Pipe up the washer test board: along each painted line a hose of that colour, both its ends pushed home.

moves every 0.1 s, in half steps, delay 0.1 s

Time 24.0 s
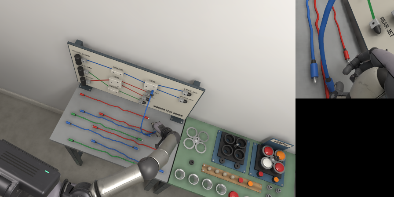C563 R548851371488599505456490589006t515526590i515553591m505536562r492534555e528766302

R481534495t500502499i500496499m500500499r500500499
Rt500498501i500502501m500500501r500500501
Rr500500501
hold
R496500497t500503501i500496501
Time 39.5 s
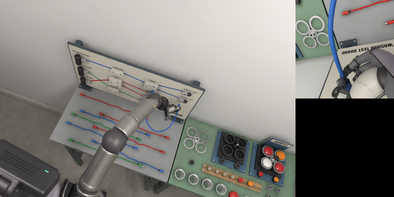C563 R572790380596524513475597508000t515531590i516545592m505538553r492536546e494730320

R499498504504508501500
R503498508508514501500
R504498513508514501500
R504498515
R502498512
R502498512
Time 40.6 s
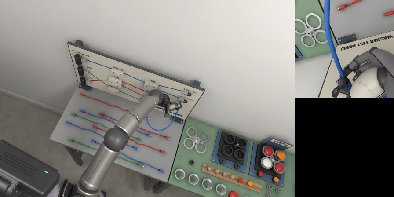C563 R574790384597524507475596513000t515531590i516545591m505538553r492536546e495735324

hold
hold
hold
R502498512
R504498517
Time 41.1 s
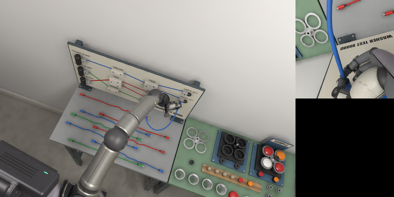C563 R573790384597524507475596514000t515531590i516545591m505538553r492536546e495736324

hold
R502500514
hold
hold
R503500519
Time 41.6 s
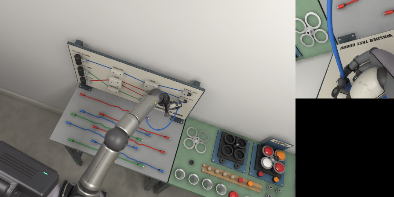C563 R574790384597524507475596513000t515530589i516545591m505538553r492536546e496737325

R504502525
R506502531
R505502535
R505502537
R503502533
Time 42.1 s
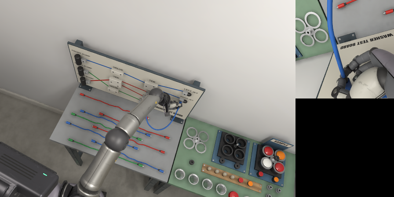C563 R574790386597524507475596514000t515530589i516545590m505538553r492536546e497740326

R500500514
R496498501
R495498493
R494496487
hold
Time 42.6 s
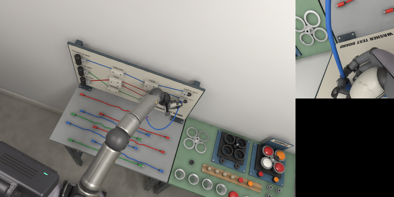C563 R575790385597524507475596514000t515530589i516544591m505538553r492536546e496737325

R495496491
hold
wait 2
Ri503487491
Rt501510495i502492494m500500502r500499502
Rt500502499i500501498m500500504r500497505
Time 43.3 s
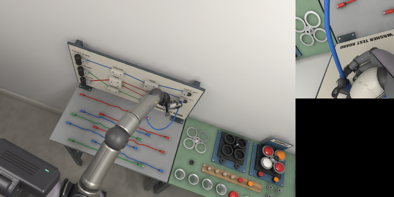C563 R574790385597524507475596513000t515530590i516545592m505538553r492536547e496735324

Rt500496501i499508500m500498507r500499505
Rt500494501i499509500m500499507r500498506
Rt500494501i499508501r500500505
Rt500497500i500503500m500500502
Rm500500502
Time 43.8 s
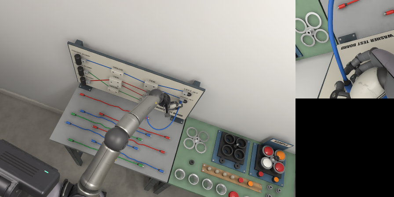C563 R574790384597524507475596514008t514525591i515555592m505536561r492534555e496735324

hold
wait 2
R488494500t499496500i499504500
R477492503
R469490506t500497500
R467486503502502500500i500501500
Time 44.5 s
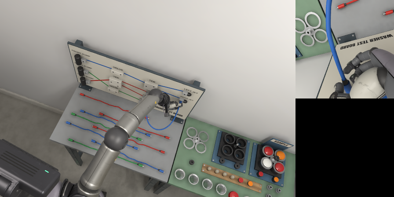C563 R573790385597524507475596513013t514522590i514557591m505536563r492534555e494734324

R477476491505502507500
R490462472508506513500
R505438438517514523500
R516420403524524528500
R527438373532542527500
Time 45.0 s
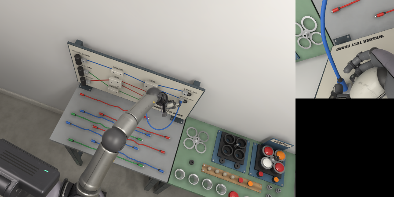C563 R570783380595530504469593520013t514521590i514558591m505536563r492534555e495727316

R533474355535556521500
R534530353538566518500
R533576361538570516500
R523610372538572514500
R514630381540570514500
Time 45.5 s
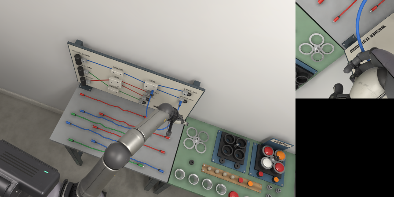C563 R577785353587545479471580553013t514521590i514558591m505536563r492534555e498720303

R498640391544568515500
R483646398548566517500
R465646408552566518500
R450642416554564518500
R436636426556562516500
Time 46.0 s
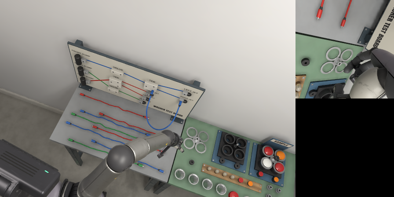C563 R575813332566564461494557582013t514521590i514558591m505536563r492534555e501722302

R425628434559558513500
R419620444561556509500
R420612452562552505500e569542460
R433596462558546503500e576550451
R446578472551538499500e576558449
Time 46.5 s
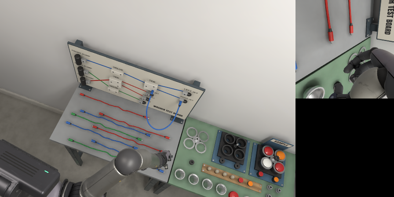C563 R560838321547583469525521594013t514521590i514558591m505536563r492534555e512728298

R462554480539526498500
R475534490527516496500
hold
hold
R498502500502502498500
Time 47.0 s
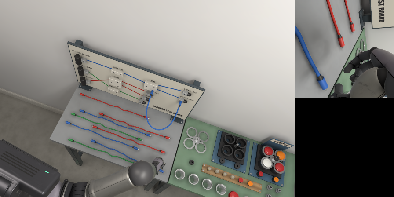C563 R554847318544588481540500592013t514521590i514558591m505536563r492534555e520735292

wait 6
R498500502
hold
hold
hold
R500516500500498500500t500504500i500496500
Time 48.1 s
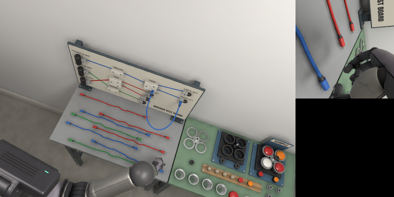C563 R554848318544588481540500591013t514521590i514558591m505536563r492534555e520735292

R502532498498494500500t500502500i500498500
R505550497498494498500t500505498i501495498m500500498r500500499
R507556497498494498500t500499500i500499500m500501500r500499500
R504548499t500503499i501496499m500500499r500500499
R502536498t500500501i500500501m500500501r500500501
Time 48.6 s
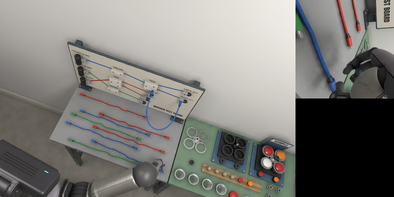C563 R555855318545587481538500593009t514524590i515554591m505537562r492534555e525743293

Rt500502500i500498500r500501500
R498510500t500500501i499501501r500500501
hold
Rt500503500i500497500
Rt500504500i500496500
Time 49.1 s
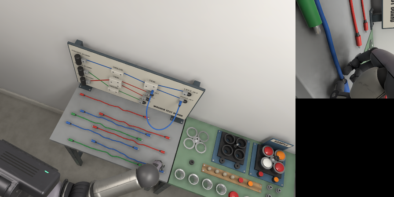C563 R556859318546587482537500593007t514526590i515553591m505536562r492534556e526746292

hold
Rt500503500i500496500
Ri500496500
Rt500502500i500496500
Rt500498500i500496500
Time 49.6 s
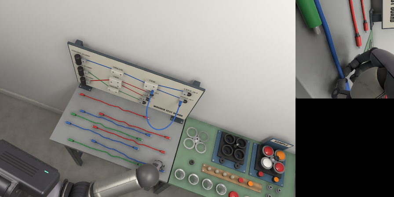C563 R556859318546587482537500593000t514530590i515548591m505536562r492534556e526746292

Rt501502499i501497499m500500499r500500499
Rt501507496i501493496m500500498r500500497
Rt502512494i502491494m500500497
Ri502491495m500500497
Rt501510495m500500497r500500498
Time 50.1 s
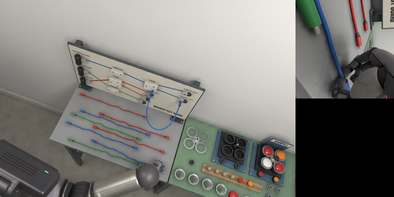C563 R556859318545587482537500593000t515531590i516547591m506536560r492534553e526746292

Rt501508496i501492496m500500497r500500498
Rt501509495i500491495r500500498
Rm500500497r500500498
Rt501508496i501492496r500500498
Rt501509496m500500498r500500498
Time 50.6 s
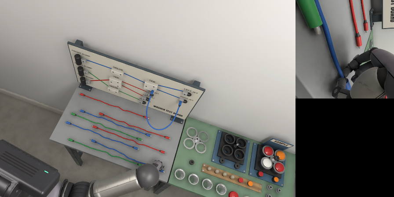C563 R555859318545587482537500593000t515531590i516546591m506537556r492534550e526746292

R500498498t501511494i502490494m500500498r500501498
R501486496500496502500t502513493i503488493m500501498
R501474494497490506500t501511494i502489494
R500462498492478513500t501507497i501493497m500501499r500501499
R499456504483466520500t501506498i501494498
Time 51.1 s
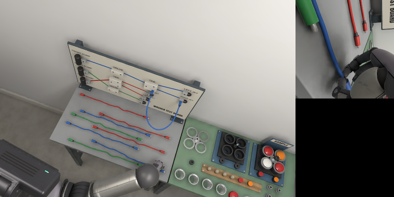C563 R556856317544588483533502594000t515531590i516546591m506538553r492535548e525743291

R502454516468456524500
R504452527456452524500i501494497
R511436532443452518500t501507497
R517416535436454511500
R525388534431456500500
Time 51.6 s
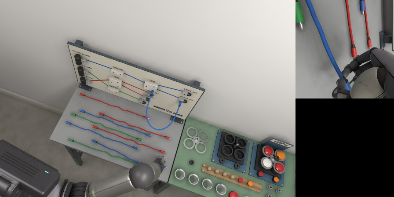C563 R557846322538587470502532595000t514530591i516546592m506538553r492536547e518732292

R532368533430458492500
R535352536432458484500
R539344540434458478500
R540340546439456473500
R540340554446454468500
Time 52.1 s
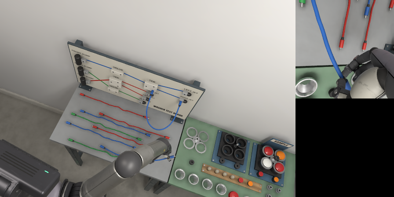C563 R565819328558564450483570570000t514530591i516546592m506538553r492536547e505723300

R541344565453450465500
R540350573459448464500t501509496i501492496
R538356582465444463500t501510495i502491495
R537360592471440461500t501512494i502490494
R534366600478436460500t502513493i503488493
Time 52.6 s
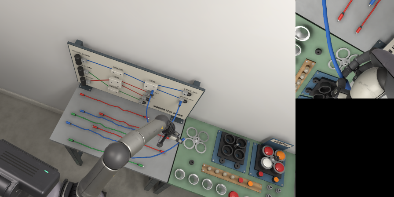C563 R574789343586534462483589542000t515531591i517546592m506538553r492536547e495719305

R528372609486434459500t502514492i502487492
R517382618491430462500t502515491i502486491
R498400625497428467500
R458438621501436482500t502513493i503488493
R417480611501446496500t501508496i502492496r499501499
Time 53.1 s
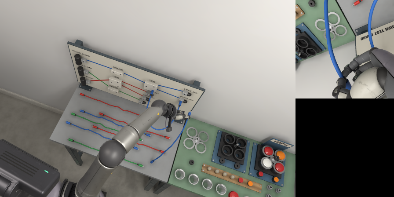C563 R577768367599512504488595529000t515531590i516546591m506538553r492536547e492718306

R381516596498464512500t501507497i501493497
R357538578493480523500
R347546566488494529500i500493496
R348546560483502532500t501508496i502492496
R362538557481504530500t501510495i502491495
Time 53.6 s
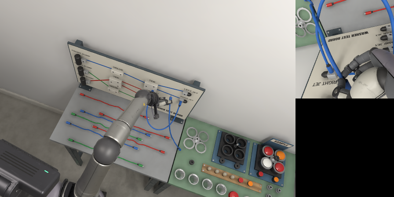C563 R552774383595524517472593522000t514531591i516546592m506538553r491537546e487718310

R383526554482504526500t502511494i502489494
R416516546485500520500t501507496i500493496
R446508537490498513500
R470502522
Rt501508496i501493496
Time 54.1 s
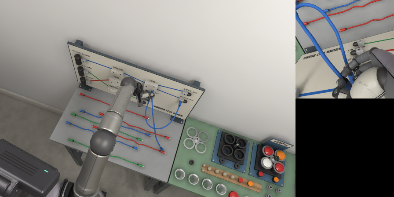C563 R536778392592538514461591514000t514531591i516546592m506538553r491537546e484722317

hold
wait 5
R496496497
hold
hold
R506498503502506502500
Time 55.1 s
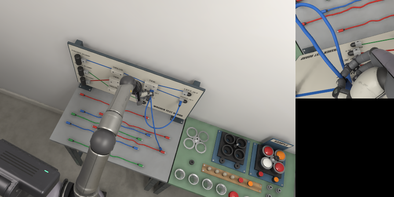C563 R536778392591538514460591514000t514531591i516546592m506538553r491537546e484722317

R513502508503512505500
R516502513503514505500
R512502514
R506498513
R498498512
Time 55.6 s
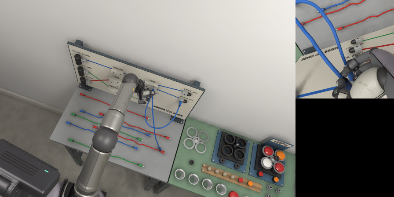C563 R538778394591540509459590517000t514531591i516546592m506538553r491537546e486725320

R494494513
R490494515
R487492516
R487492516t501509495i501491495
R489492517t501511494i501490494
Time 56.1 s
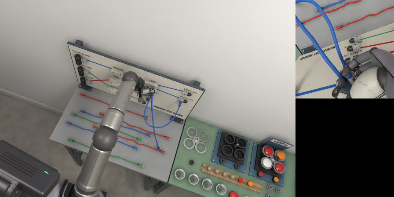C563 R537777396591540508459590518000t515531591i516546592m506538553r491537546e485727322

R492496515t501512493i502489493
Rt501514493i502487492
Rt501515492i501486491
Rt501515491
hold
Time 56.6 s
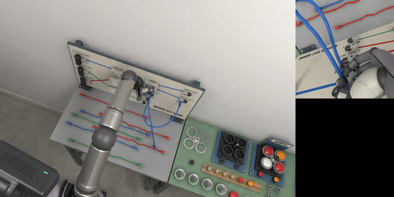C563 R536777397591540508459590517000t515531590i516546592m506538553r491537546e485728323

hold
hold
hold
hold
hold
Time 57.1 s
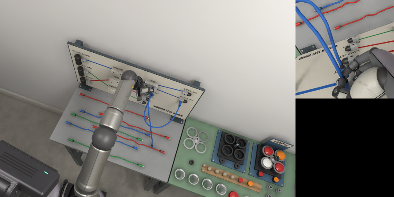C563 R536777397591540508459590517000t515531590i516546592m506538553r491537546e485728323

hold
hold
hold
hold
R504498515
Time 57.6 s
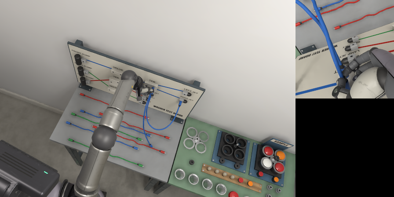C563 R536777397591540508459590517000t515531590i516546592m506538553r491537546e485728323

R507498523
R509500532
R511500538500498498500
R508500540
R506500531
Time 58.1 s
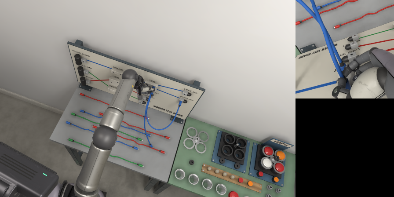C563 R538778398591540507459590517000t515531590i516546591m506538553r491537546e486732326

R499498518
R497496506
R494496497
R493496491
R493496491
